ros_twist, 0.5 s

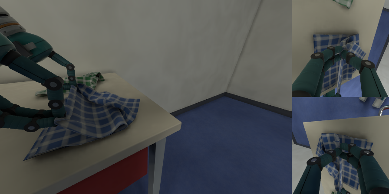R 332 160 874, 23 -42 -88, -44 76 -48, 0, tips 0 -5 143, 12 7 145, -12 3 144. L 496 251 873, 24 -41 -88, 42 -77 48, 0, tips 0 10 145, 12 -3 147, -12 -3 146. Base. Head 0 26. Camera 192 0 975, 90 0 -44, 0 -100 0

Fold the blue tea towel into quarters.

right_twist: {linear: {x: -0.025, y: 0.041, z: -0.074}, angular: {x: -0.15, y: -0.09, z: -0.01}}
right_gripper: {position: 0.000}
right_thumb: {thumb_x: 0.000, thumb_y: 0.000, thumb_z: 0.000}
right_index: {index_x: 0.000, index_y: 0.000, index_z: 0.000}
right_middle: {middle_x: 0.000, middle_y: 0.000, middle_z: 0.000}
left_twist: {linear: {x: -0.024, y: 0.043, z: -0.073}, angular: {x: -0.16, y: -0.09, z: 0.02}}
left_gripper: {position: 0.000}
left_thumb: {thumb_x: 0.000, thumb_y: 0.000, thumb_z: 0.000}
left_index: {index_x: 0.000, index_y: 0.000, index_z: 0.000}
left_middle: {middle_x: 0.000, middle_y: 0.000, middle_z: 0.000}
cmd_vel: {linear: {x: 0.000, y: 0.000}, angular: {z: 0.000}}
head: {pan: 0.00, tilt: 0.00}
